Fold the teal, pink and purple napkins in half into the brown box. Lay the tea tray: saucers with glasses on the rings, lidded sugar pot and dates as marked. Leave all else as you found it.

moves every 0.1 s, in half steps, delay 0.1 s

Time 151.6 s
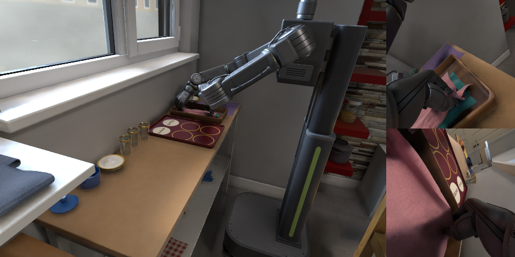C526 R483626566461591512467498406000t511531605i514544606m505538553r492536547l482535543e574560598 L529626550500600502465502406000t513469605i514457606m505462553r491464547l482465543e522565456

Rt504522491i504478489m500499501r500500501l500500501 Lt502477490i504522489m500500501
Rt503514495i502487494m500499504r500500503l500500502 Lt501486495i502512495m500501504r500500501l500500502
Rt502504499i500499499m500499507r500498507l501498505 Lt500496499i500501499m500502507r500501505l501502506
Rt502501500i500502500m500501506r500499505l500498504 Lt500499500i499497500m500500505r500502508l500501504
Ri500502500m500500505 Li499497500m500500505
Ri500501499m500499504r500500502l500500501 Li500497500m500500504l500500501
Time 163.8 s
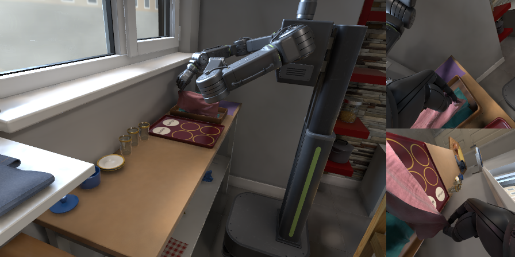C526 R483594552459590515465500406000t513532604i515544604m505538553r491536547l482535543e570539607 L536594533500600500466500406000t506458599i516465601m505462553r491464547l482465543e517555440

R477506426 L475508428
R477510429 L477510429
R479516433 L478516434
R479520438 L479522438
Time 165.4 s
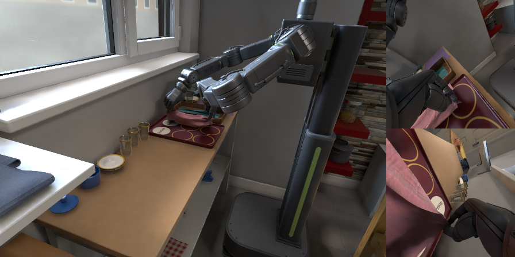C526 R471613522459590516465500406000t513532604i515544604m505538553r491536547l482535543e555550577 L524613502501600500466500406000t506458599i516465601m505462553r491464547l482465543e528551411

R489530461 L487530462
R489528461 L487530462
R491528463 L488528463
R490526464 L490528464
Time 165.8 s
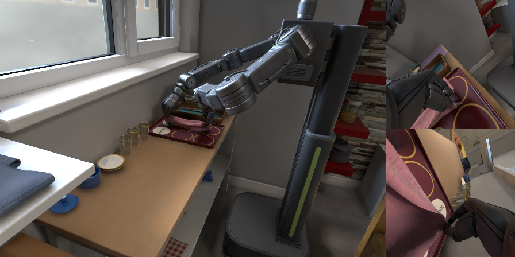C526 R469617516459590515465500406000t513532604i515544604m505538553r491536547l482535543e553553569 L522617497501600500466501406000t506458599i516465601m505462553r491464547l482465543e531550408

R489526466 L491528465
R490524467 L490526467
R492526468 L491526470
R492524468 L491526470
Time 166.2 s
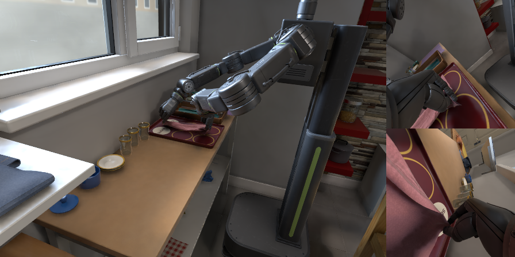C526 R467621511459590515465500406000t513532604i515544604m505538553r491536547l482535543e553555559 L520621491500600500466500406000t506458599i516465601m505462553r491464547l482465543e533550406

R493524469 L492524471
R495520474 L492522474
R498514480 L495516481
R500510487 L495512486
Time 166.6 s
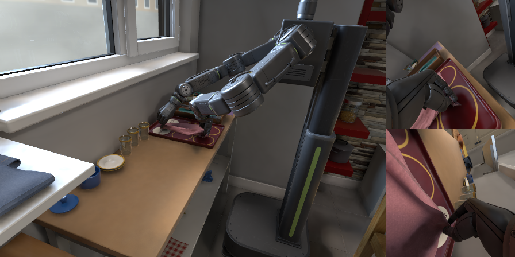C526 R465625506459590515465500406000t513532604i515544604m505538553r491536547l482535543e553556548 L519625487501600500466500406000t506458599i516465601m505462553r491464547l482465543e534550404

hold
hold
hold
L503498500
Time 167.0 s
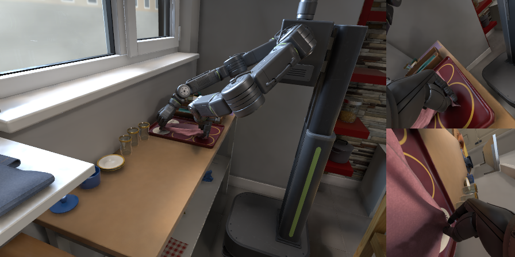C526 R465626506459590515465500406000t513532604i515544604m505538553r491536547l482535543e553555543 L518626486501600500466500406000t506458599i516465601m505462553r491464547l482465543e534550404

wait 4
L503498502
L502498504
hold
hold
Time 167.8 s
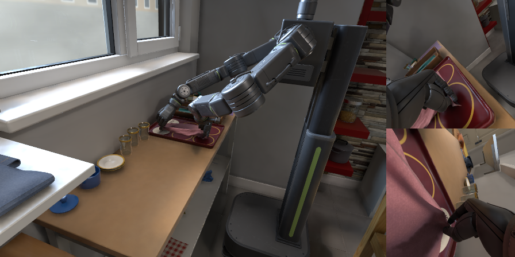C526 R465626506459590516465500406000t513532604i515544604m505538553r491536547l482535543e553555543 L518626486500600500466500406000t505458600i516464601m505462553r491464547l482465543e534550404

hold
Lt508491497i501508496
Lt508493498i501506497
Ri503483491
Rt501515495i501488495m500499502r500500501l500500501 Lt508498500i500501499m500500502r500500501l500500501
Rt500505499i500498499m500499503r500498506l500499503 Lt508507503i499493502m500501503r500502505l501501504
Rt500499500i499505501m500499506r500498507l501498506 Lt507512505i498487504m500501507r501503506l501503505
Rt500496500i499507501l500499504 Lt508515505i497484504m500501504r500501506l501501505
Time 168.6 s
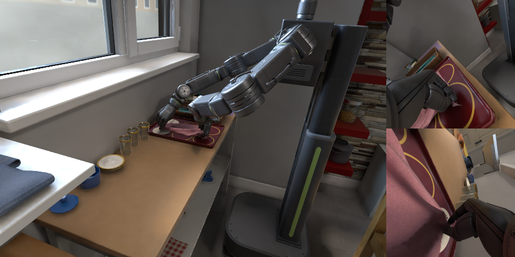C526 R465626506459590516465500406000t512532604i514545604m505537556r492534552l482533546e553555543 L518626486500600500466500406000t505460600i515463601m505463557r491466551l482467546e534550404

Rt500494501i499508501r500500503 Lt510518505i497481505m500500505l500500503
Ri499505501m500500502l500500501 Lt509513502i497486502m500500502r500500502l500500502
Rt500498500i500502500m500500502r500500501l500500501 Lt501503500i499497500m500500502
Rt500497500i500502500m500500502l500500501 Lt498500500i500500499m500500502r500500501
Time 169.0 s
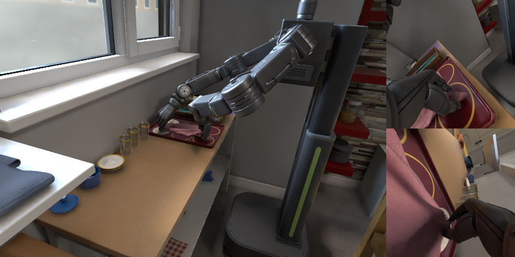C526 R465626506459590516465500406005t512527605i513552606m505537560r492534555l482533549e553555543 L518626486500600500466500406011t515477605i512444606m505464561r492466555l482467550e534550404

Ri500502500m500500502l500500501
Rm500500502
Rl501500501
R504496501t500497500i499503500 Lt500502499i500498500
R506490502 L503494502
R508482503i500502500 L503486502t500503500i500498501
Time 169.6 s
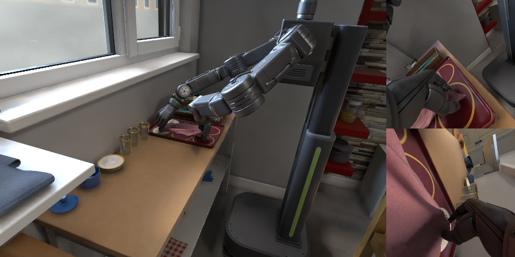C526 R465626506459590516465500406011t512522605i512556606m505537563r492534555l482533550e553555543 L518626486501600500466500406011t513477604i513444605m505463563r492466555l482468550e534550404

R511470506i500502500e491490561 L502472504i500498500
R514460508t500498500i500502500 L502460507t500502500i500498500
R517452511 L501452508t500501500
R521450516t500499500 L502448514
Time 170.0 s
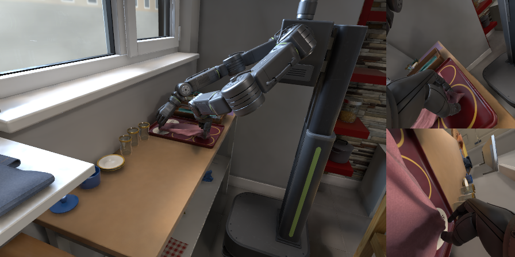C526 R465622506458589516465500406013t512521605i513558606m505537563r492534555l482533550e552553554 L518622487500600500466500406014t513479604i513442605m505463563r492466555l482468550e534548403

R525452530 L502452530
R529458548498500499500t500503500i500497500 L506458551502500501500t500499500
R535468573t500502500i500498500 L510468579500500503500t501493499i501506499m500500499
R539476594497500498500 L513476601t500497500i500503500
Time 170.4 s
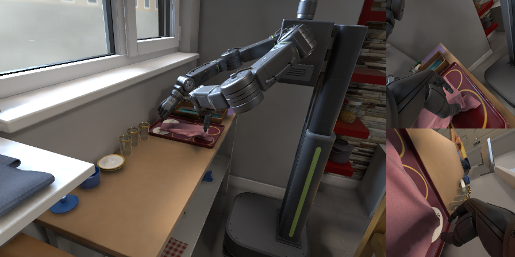C526 R468615511458590516465500406012t512522605i513557606m505537563r492534555l482533550e551549568 L518615492500600500466500406014t513479604i513442605m505463563r492466555l482468550e531548406

R543482607498498496500t501507498i501493498m500500499 L515482618502500504500t500496499i500503499e454534586
R544484613t500503500i500497500m499500500 L514486625502500504500t501491498i501508498m500500498r500500498l500499498
R544486616t501505499i501495499m500500499 L515486628t499500500i500501500m500500501r501500500l500499500
R544488616500500497500t500499501i500500501m500500501 L516486629502502504500t500496499i500504499m500500499r500500499l500500499
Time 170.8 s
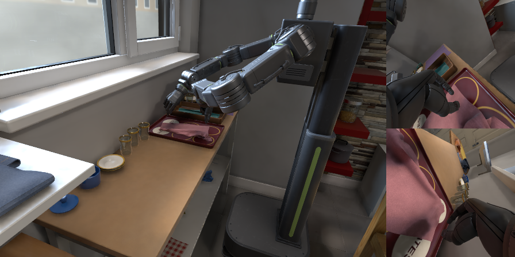C526 R475612529459590515466500406005t513526604i513552605m505537562r492534555l482533550e557548585 L520612511499600501466500406002t513471603i514449604m506464561r492466554l482467549e525554419

R544488616498500496500t500501500i500497500m501500500 L516486629501500506500t499503501i499497501m500500501r500500501l500500501
R546488614t501508498i501492498m500500498r500500498l500500498 L517486628t500501500i500499500
R545488611t500501500i500499500m499500500r500500501l500499500 L517486625502500504500t501494499i501506499m500500499r500500499l501500500e476518616
R541488603500500497500t500505499i500495499m500500499r500500499l500500499 L516486616502500504500t500499501i500502501m500500501r500500501l500500501
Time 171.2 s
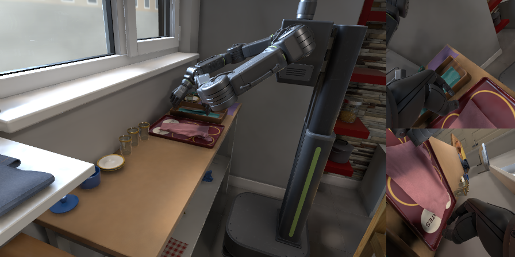C526 R481610546461591514466499406000t513531603i514547604m505537561r492534555l482533549e565546599 L522610531497600501466500406003t513472603i514449604m506464562r492466555l482467550e520558436

R533490584t499498501i499503501m500500501r500500501l500500501 L513490594502500504500
R523492561t500504499i501496499 L509492570502500504500t499500500i500499500m500500501r500500501
R516496535t500498501i500504501m500500501 L506494541t501490497i502509497m500500498r500500498l501500498
Lt500501500i500500501m499500500r500500499l501500500
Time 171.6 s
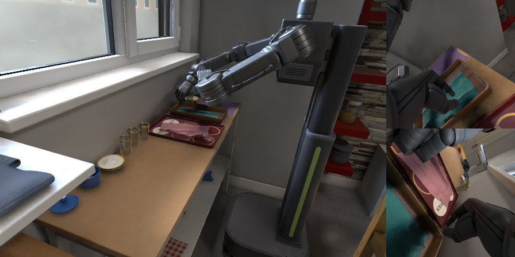C526 R485609557461591514466500406000t513532603i514546604m505537562r492534555l482533550e572546606 L523609543495600501465499406000t513470604i514451605m506464562r492466556l482467550e519559448

Ri499504501 Lt500503501i499497501m500500501r500500501
Lm500500501r500500501
hold
hold
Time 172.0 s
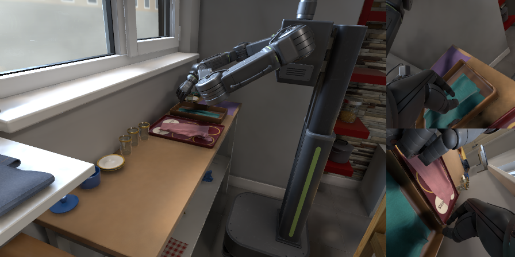C526 R486609558462591514466500406001t513529604i513550605m505537562r492534556l482533550e572546606 L524609545495600502465500406002t513471604i513450605m505464562r492466556l483467550e518559449

hold
hold
L500500497
L501500496
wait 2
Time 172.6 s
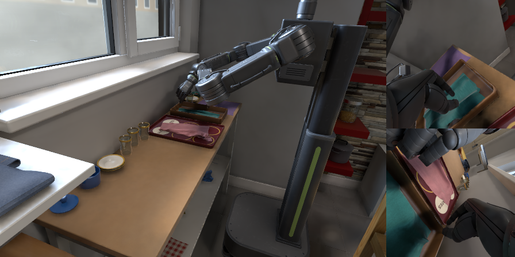C526 R486609558462591514466500406001t513529604i513550605m505537562r492534556l482533550e572546606 L523609544495600502465500406002t513471604i513450605m505464562r492466556l483467550e519559449

hold
L504504501501500498500t500502500i500499500
L506510502502500497500t500504500i500497500
L512518504505500496500t500504500i500496500
L516524505506500495500t500503500
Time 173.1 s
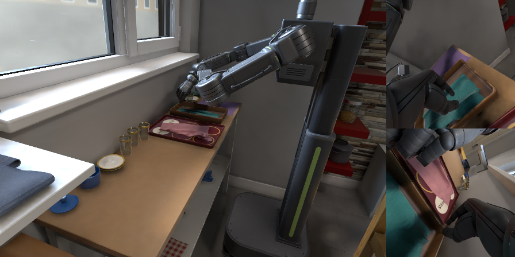C526 R486609558462591514466500406001t513529604i513550605m505537562r492534556l482533550e572546606 L524610545496600503465501406006t513474604i513448605m505464562r492466556l483467550e519560449

L518528506506500495500t500504500i499496500
L519528508508500493500
L519530508508500493500t500505500i499495500
L519530508508500493500t500503500
